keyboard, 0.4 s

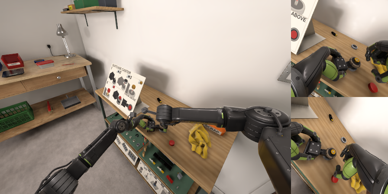R 124 507 438, 8 100 -1, 43 -2 90, 18, tips 16 23 106, 17 70 107, 6 44 74, -10 41 66, -21 39 60. L 39 543 485, 82 56 -6, -8 1 -100, 45, tips 16 -17 124, 25 -77 125, 7 -77 125, -10 -43 56, -22 -41 51. Base. Camera 575, 0 56 83, 100 0 0

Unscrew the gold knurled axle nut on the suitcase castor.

R> a11 r3 w24 i1 e16 j3 L> x15
